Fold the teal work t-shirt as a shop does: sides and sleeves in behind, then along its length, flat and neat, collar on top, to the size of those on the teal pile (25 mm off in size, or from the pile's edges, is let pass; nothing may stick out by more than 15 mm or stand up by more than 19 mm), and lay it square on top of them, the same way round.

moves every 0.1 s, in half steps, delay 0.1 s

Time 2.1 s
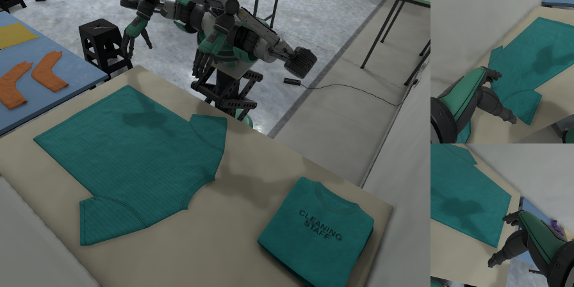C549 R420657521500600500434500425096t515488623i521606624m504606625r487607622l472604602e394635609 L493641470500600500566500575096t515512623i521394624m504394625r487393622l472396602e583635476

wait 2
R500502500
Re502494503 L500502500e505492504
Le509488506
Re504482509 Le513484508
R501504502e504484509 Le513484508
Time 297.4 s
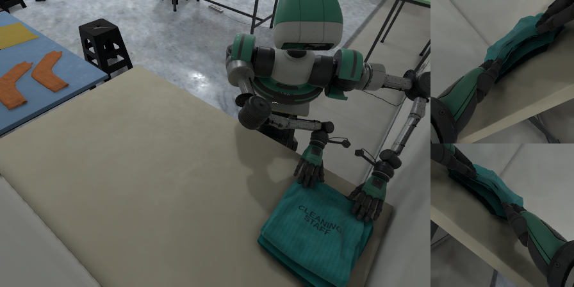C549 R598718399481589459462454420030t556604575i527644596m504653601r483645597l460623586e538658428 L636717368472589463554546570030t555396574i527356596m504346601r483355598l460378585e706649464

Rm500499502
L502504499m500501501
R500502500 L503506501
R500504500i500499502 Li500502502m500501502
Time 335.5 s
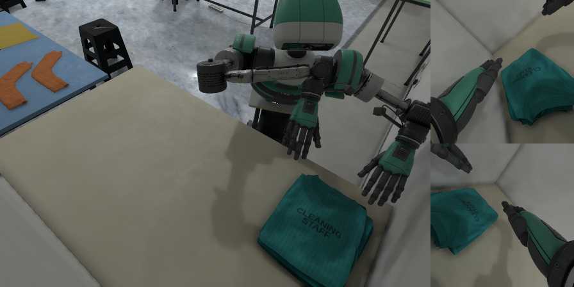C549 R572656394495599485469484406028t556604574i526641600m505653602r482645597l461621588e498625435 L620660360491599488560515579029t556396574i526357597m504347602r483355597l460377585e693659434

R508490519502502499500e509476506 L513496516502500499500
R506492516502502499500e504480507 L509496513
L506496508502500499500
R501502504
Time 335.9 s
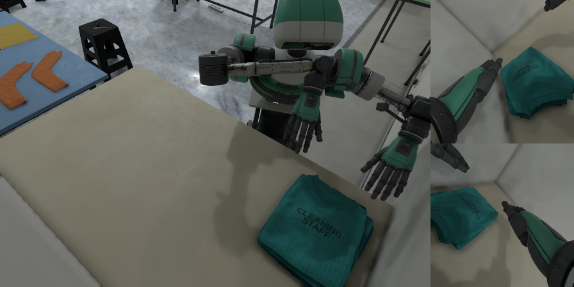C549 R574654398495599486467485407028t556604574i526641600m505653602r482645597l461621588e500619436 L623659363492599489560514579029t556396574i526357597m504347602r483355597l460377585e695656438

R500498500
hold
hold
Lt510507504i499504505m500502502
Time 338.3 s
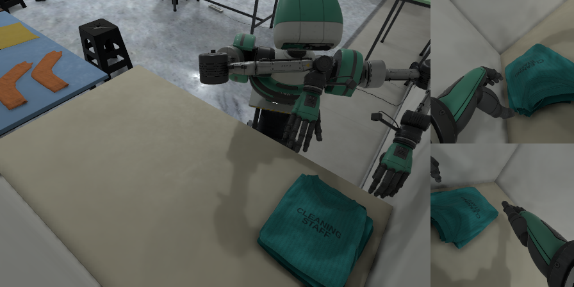C549 R574654399495599487467486407028t556604574i526641600m505653602r482645597l461621588e500619436 L629670365485595474554530579080t515499625i521404626m504404625r488405622l472403606e704632463

L513530501489496505500i500504500m500505500l500505502
L513530501489496505500t499495500i500503500m500505500r500505500l500504501
L512530499489496505500i500504500m500504500
L511530498487496506500
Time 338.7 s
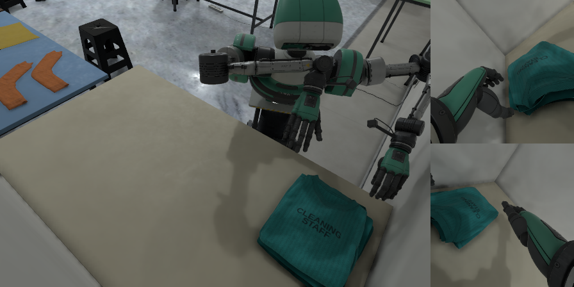C549 R574654399495599487467486407028t556604574i526641600m505653602r482645597l461621588e500619436 L633677365482591463549540577071t515496624i521409626m504411625r488410622l473410609e703627467

L508530497487496506500t500498500i500499500m500501500
L507530496489496505500t501492500i500502500m500502500
L507528493489496505500t501500500m500501500l499496499
L506526491489496505500t500501500m500499500
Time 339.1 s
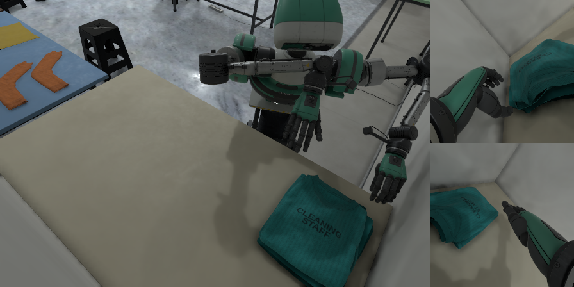C549 R574654399495599487467486407028t556604574i526641600m505653602r482645597l461621588e500619436 L635684364479587455545549575065t515492624i521411626m504413625r488413622l473414610e705634469

L504526492491496504500m500499500
L503526493491498504500
L503524493492498503500t500501500
L501522494494498502500
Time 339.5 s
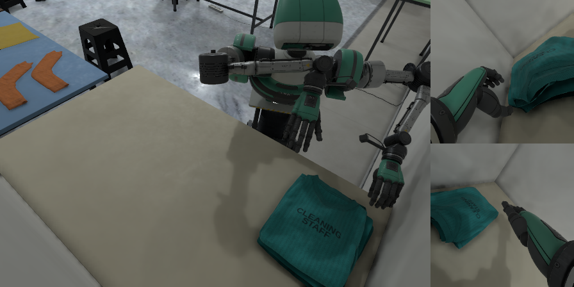C549 R574654399495599487467486407028t556604574i526641600m505653602r482645597l461621588e500619436 L636689362477582448541557572064t515492624i521413626m504413625r488413622l472410609e706642469

L501520494
L500518493
L498518494
L499516496
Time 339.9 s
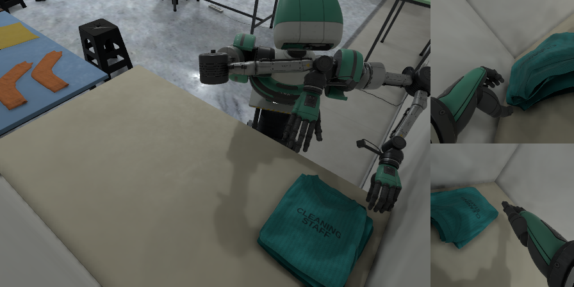C549 R574654399495599487467486407028t556604574i526641600m505653602r482645597l461621588e500619436 L636694360477581445540559570065t515493624i521413626m504413625r488413622l472410609e706646468

L499512496
L498510497
L498508497
L498508497
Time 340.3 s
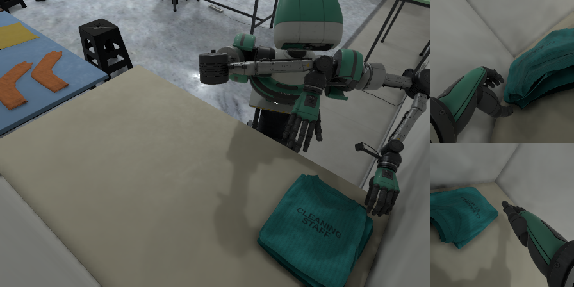C549 R574654399495599487467486407028t556604574i526641600m505653602r482645597l461621588e500619436 L636697359477581445540559570065t515493624i521413626m504413625r488413622l472410609e706648466

hold
hold
hold
L499500498
L496504498
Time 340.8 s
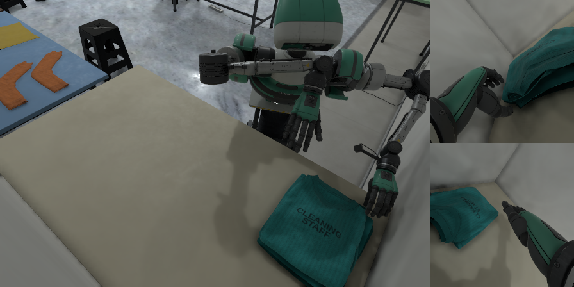C549 R574654399495599487467486407028t556604574i526641600m505653602r482645597l461621588e500619436 L635698359477581446540559570065t515493624i521413626m504413625r488413622l472410609e706648465

L495504496
L494504494
L494502494
L494502494
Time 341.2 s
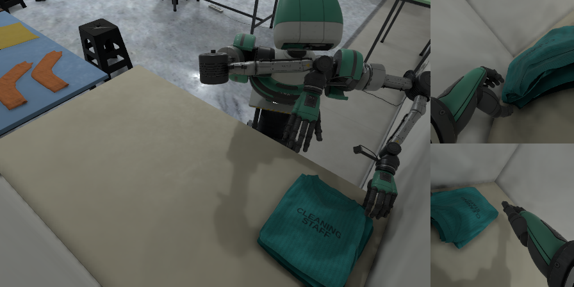C549 R574654399495599487467486407028t556604574i526641600m505653602r482645597l461621588e500619436 L634699358477581445540559570065t515493624i521413626m504413625r488413622l472410609e705648464

L494502492
L492500491
L492500491
L493500493
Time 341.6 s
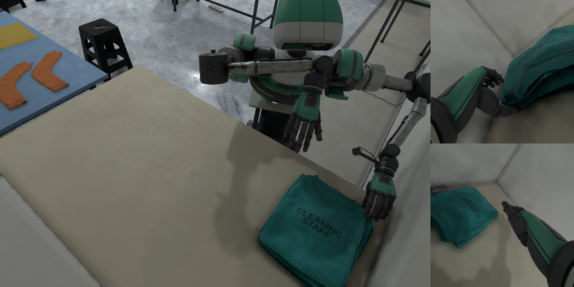C549 R574654399495599487467486407028t556604574i526641600m505653602r482645597l461621588e500619436 L633699356477581446540559570065t515493624i521413626m504413625r488413622l472410609e705649461

L497496495
L497492499
L498490501
L500488500
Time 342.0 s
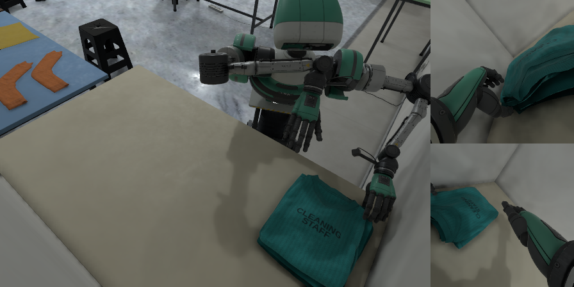C549 R574654399495599487467486407028t556604574i526641600m505653602r482645597l461621588e500619436 L632699355477581446540559570065t515493624i521413626m504413625r488413622l472410609e705649460

L499486498
L496488498
L494490494
L491492494
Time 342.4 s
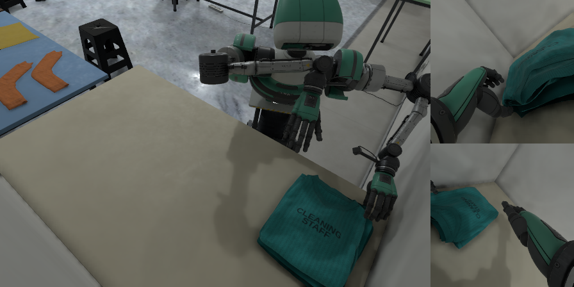C549 R574654399495599487467486407028t556604574i526641600m505653602r482645597l461621588e500619436 L632696355477581445540559570065t515493624i521413626m504413625r488413622l472410609e705648460

L491492494
L491494494
L494496494
L494496494
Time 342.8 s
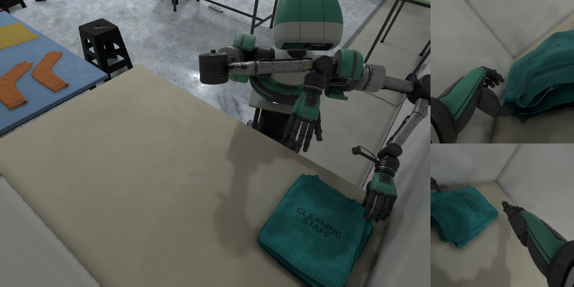C549 R574654399495599487467486407028t556604574i526641600m505653602r482645597l461621588e500619436 L630695353477581446540559570065t515494624i521413626m504413625r488413622l472410609e704648458

L491496494
L491498494
L492498496
L494498494
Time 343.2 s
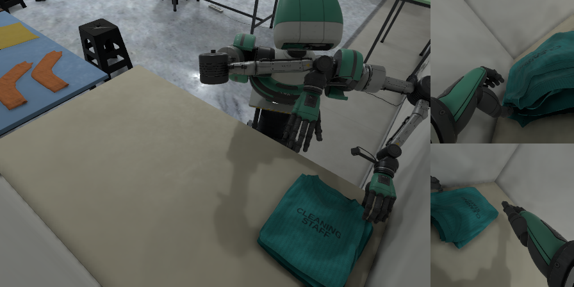C549 R574654399495599487467486407028t556604574i526641600m505653602r482645597l461621588e500619436 L628694352477581446540559570065t515494624i521413626m504413625r488413622l472410609e704648456

hold
hold
Lt500499500
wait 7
Lt501499501
hold
hold
hold
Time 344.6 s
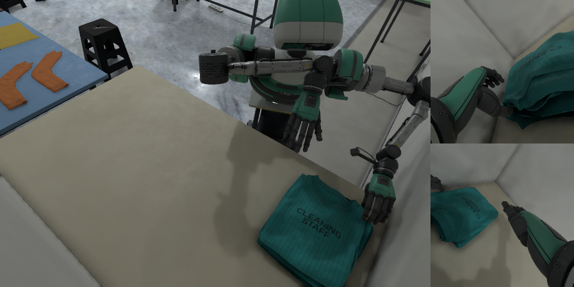C549 R574654399495599487467486407028t556604574i526641600m505653602r482645597l461621588e500619436 L628694351477581446540559570065t515494625i521413626m504413625r488413622l472410609e704648455

Lt501498500
hold
Lt501499499
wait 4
L501498502
L502498503
L503498505
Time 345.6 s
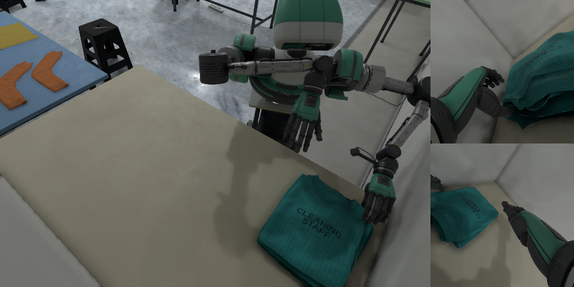C549 R574654399495599487467486407028t556604574i526641600m505653602r482645597l461621588e500619436 L628694351477581446540559570065t515493624i521413626m504413625r488413622l472410609e704648455

L506498506
L507498507
L507498507
L506496508
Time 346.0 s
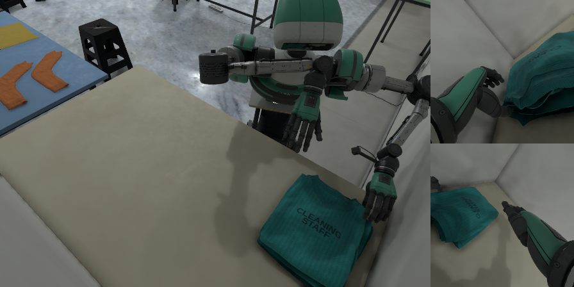C549 R574654399495599487467486407028t556604574i526641600m505653602r482645597l461621588e500619436 L629694353477581445540559570065t515493624i521413626m504413625r488413622l472410609e704648457

L506494508t500501500
L506492506
L505490504
L501492502
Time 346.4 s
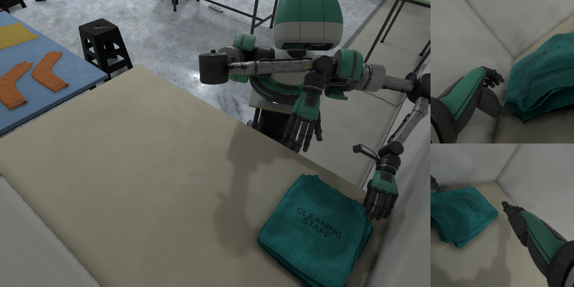C549 R574654399495599487467486407028t556604574i526641600m505653602r482645597l461621588e500619436 L630692354477581445540559570065t515493624i521413626m504413625r488413622l472410609e705648459

L500492500500502500500
L500492500
L500492500
hold
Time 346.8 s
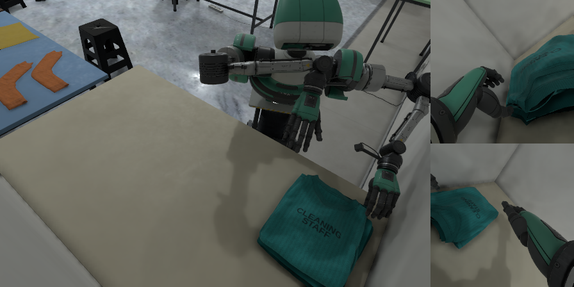C549 R574654399495599487467486407028t556604574i526641600m505653602r482645597l461621588e500619436 L630691354477581446540559570065t515494624i521413626m504413625r488413622l472410609e705647460

hold
hold
L500504500
L500506500
L500508500500498500500
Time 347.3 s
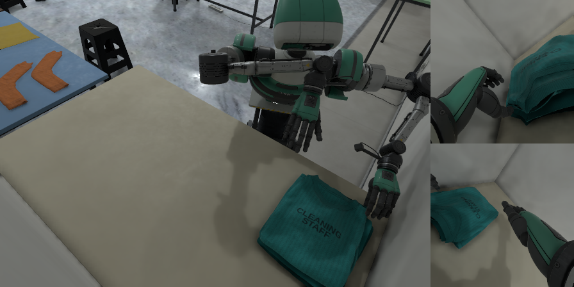C549 R574654399495599487467486407028t556604574i526641600m505653602r482645597l461621588e500619436 L630691354477581446540559570065t515494624i521413626m504413625r488413622l472410609e705647460

L497508499
L496506498
L494504494
L493504493
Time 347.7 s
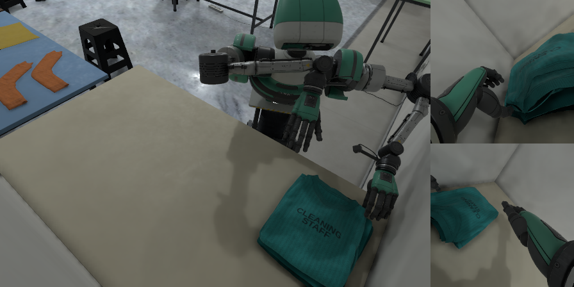C549 R574654399495599487467486407028t556604574i526641600m505653602r482645597l461621588e500619436 L630693354477581445540559570065t515494624i521413626m504413625r488413622l472410609e705648459

L492502491
L492498491
L493496493
L494498494
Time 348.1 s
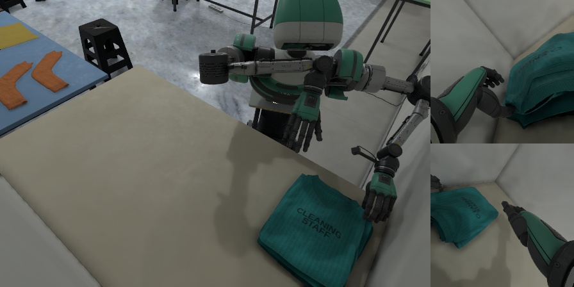C549 R574654399495599487467486407028t556604574i526641600m505653602r482645597l461621588e500619436 L628693352477581446540559570066t515494624i521413626m504413625r488413622l472410609e704648456

L495498496
L496498498
hold
L500498500
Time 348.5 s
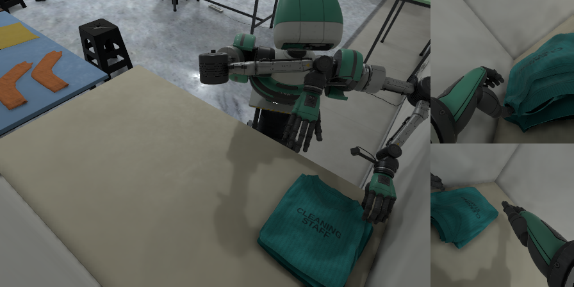C549 R574654399495599487467486407028t556604574i526641600m505653602r482645597l461621588e500619436 L627693351477581445540559570066t515494624i521413626m504413625r488413622l472410609e704648455

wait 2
L501500502502500499500t500497500i500502500m500502500r500502500l500502500
L501502502t500494500i500501500m500501500r500505500l500506500
L501504504502500499500t500483500i500507500m500504500
L501504504503500498500t500496500i500503500m500504500l500502500
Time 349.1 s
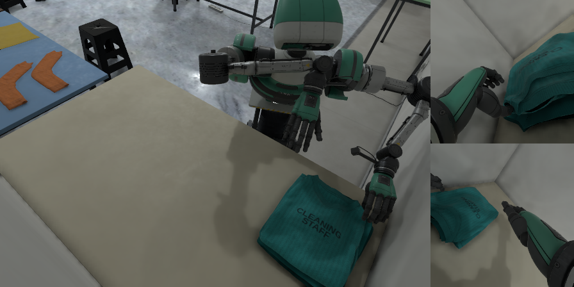C549 R574654399495599487467486407028t556604574i526641600m505653602r482645597l461621588e500619436 L627693351478581446540558571061t515490624i521414626m504414625r488416622l473415609e704648455

L502504503503500498500t500499500i500504500m500505500r500503500l500501500
L501502502503502498500t500495500i500503500r500505500l500505500
L501502502503500498500t501485498i500507499m500504499l500505500
L499502503503500498500t500497500i500504500m500504500r500504500l500503500
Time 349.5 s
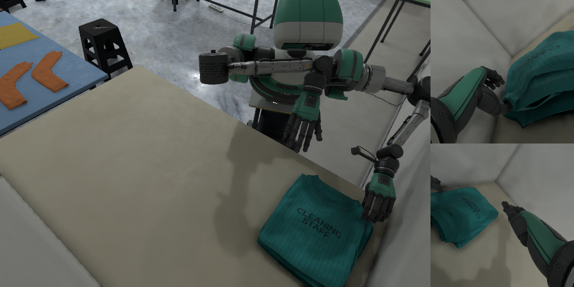C549 R574654399495599487467486407028t556604574i526641600m505653602r482645597l461621588e500619436 L628694352479583448541556572048t515482624i521420626m504419625r488421622l473419609e704648455

L501502504t500501500m500501500r500505500l500504500
L502502503502500499500t500498500i500503500m500503500r500506500l500505500
L501502502503500498500t499501500m500504500r500502500l500503500
L501502502503500498500t500497500m500502500r500503500l500503500
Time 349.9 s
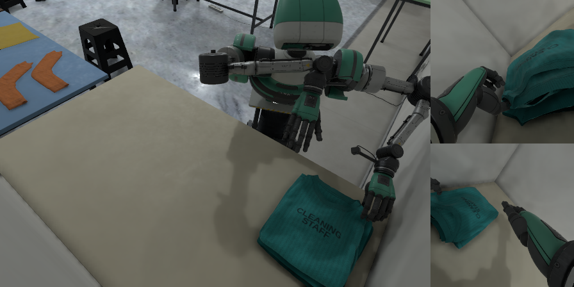C549 R574654399495599487467486407028t556604574i526641600m505653602r482645597l461621588e500619436 L628695353480584450542554573038t516477624i521425625m504423625r488427622l472424609e704648455

L499500503503500498500t501488498i500508499m500504500r500503500l500503500
L499500503t500498500i500504500m500504500r500504500l500504500
L501502502502500499500i500503500m500505500
L501502502503500498500t499503501i500502500m500504500r500503500l500504500
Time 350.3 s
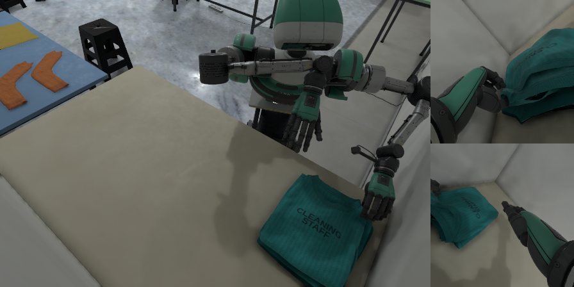C549 R574654399495599487467486407028t556604574i526641600m505653602r482645597l461621588e500619436 L628695353481585452543552574027t516472623i521431625m504428625r488430622l472428609e704648455

L502500503i500503500m500504500
Li500501500m500501500r500504500l500504500
L502500503t501488497i500506499m500503499r500504500l500503500
Lt500497500i500503500m500504500r500505500l500504500
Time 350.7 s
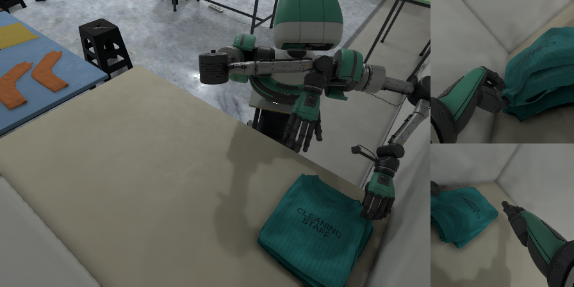C549 R574654399495599487467486407028t556604574i526641600m505653602r482645597l461621588e500619436 L629695353482586453543550575026t515473624i521433625m504431625r488434622l472432609e704648455

L499502503t500498501i500503501
L499502503t499501502i500502501m500504501r500504500l500504500
Li500504500m500504500
L502500503t500496500i500506500m500505500r500505500l500505500
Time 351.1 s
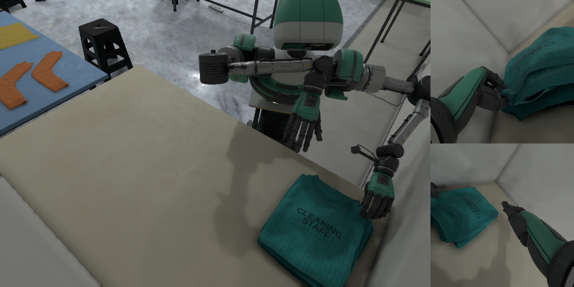C549 R574654399495599487467486407028t556604574i526641600m505653602r482645597l461621588e500619436 L629696354482586453543550575018t515469625i521437626m504436625r488439622l472436609e704648456

Lt500494500i500506500m500505500
L502500503i500505500m500505500r500505500l501506500
Lt500494500i500507500m500505500r500505500l501506500
L501502502t500494500i500507500m500505500r500505500l500506500
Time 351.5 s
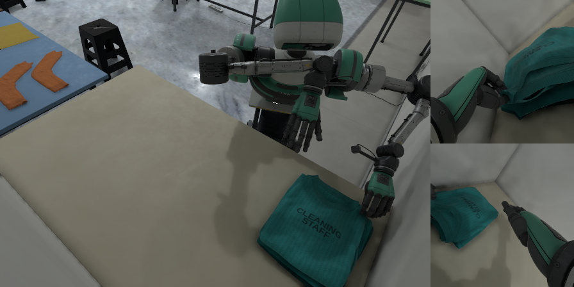C549 R574654399495599487467486407028t556604574i526641600m505653602r482645597l461621588e500619436 L629696355482586453543550575007t515465625i521443626m504442625r488444622l472442609e704648456

Lt500493499i500507499m500505500r500506500l500506500
L501500502t500492499i500508498m500506500r500505500l500506500
Li500507498m500506499r500505500
Lt501495499m500507499
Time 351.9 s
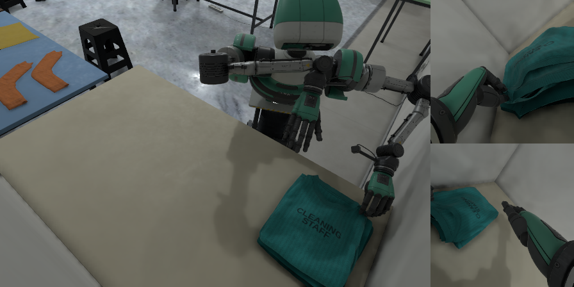C549 R574654399495599487467486407028t556604574i526641600m505653602r482645597l461621588e500619436 L629696355482586453543550575002t514464626i521447626m504446627r488450622l472450610e704648457

Lt501488497i499506498m500504498
Lt503475491i498512495m501507496
Lt504463484i498518492m501509494
Lt505461481i498522490m501511494
hold
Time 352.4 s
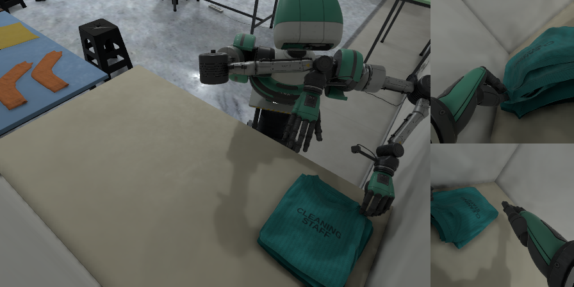C549 R574654399495599487467486407028t556604574i526641600m505653602r482645597l461621588e500619436 L629696355482586453543550575000t514462626i520447626m504447626r488453622l472451609e704648457

hold
Li498522490
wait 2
L500496500
L500494500501500502500
L502492499
L503492498
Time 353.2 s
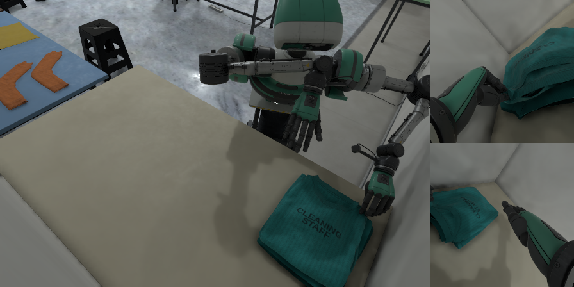C549 R574654399495599487467486407028t556604574i526641600m505653602r482645597l461621588e500619436 L629696355481586453543550575000t514462626i521448626m504447626r488453622l472451609e704648457

L503492498
L503492498
L505494497
L505496497
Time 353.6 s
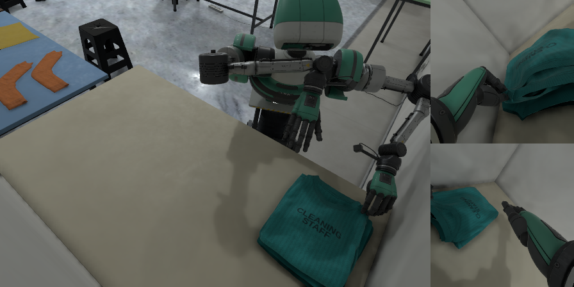C549 R574654399495599487467486407028t556604574i526641600m505653602r482645597l461621588e500619436 L630694354481586453543550575000t514462626i521448626m504447626r488453622l472451609e704648457

L505498497
L507498496
L505498497
L503498498
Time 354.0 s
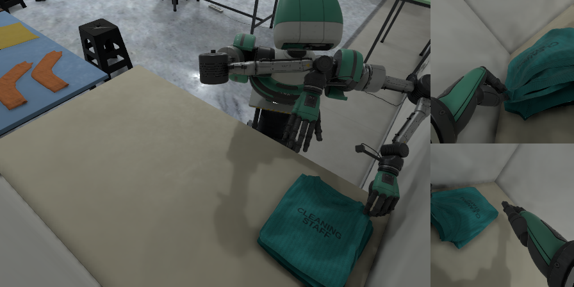C549 R574654399495599487467486407028t556604574i526641600m505653602r482645597l461621588e500619436 L631694353481586453543550575000t514462626i521448626m504447626r488453622l472451609e704647457

hold
L502498499
hold
hold
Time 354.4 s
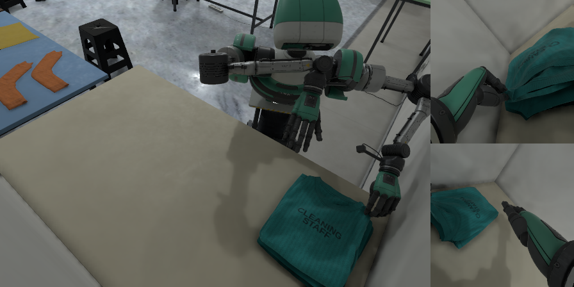C549 R574654399495599487467486407028t556604574i526641600m505653602r482645597l461621588e500619436 L632693353481586453543550575000t514462626i521448626m504447626r488453622l472451609e704647457

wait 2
L502500499
L502500496
L504500495
L506498494
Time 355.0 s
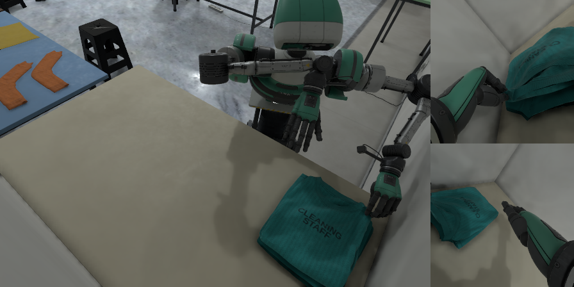C549 R574654399495599487467486407028t556604574i526641600m505653602r482645597l461621588e500619436 L632693352481586453543550575000t514462626i521448626m504447626r488453622l472451609e704647457

L507498496
L507500496
L508504494
L508508494
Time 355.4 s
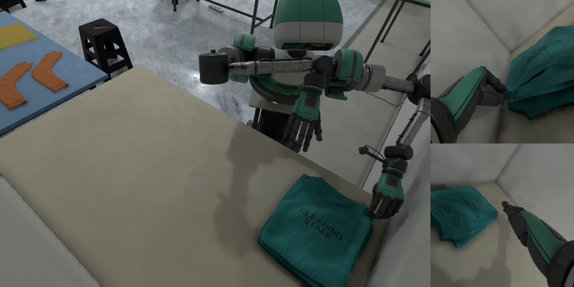C549 R574654399495599487467486407028t556604574i526641600m505653602r482645597l461621588e500619436 L633694351481586453543550575000t514462626i521448626m504447626r488453622l472451609e704647457

L507510496
L503508498
L502506499
L502506499
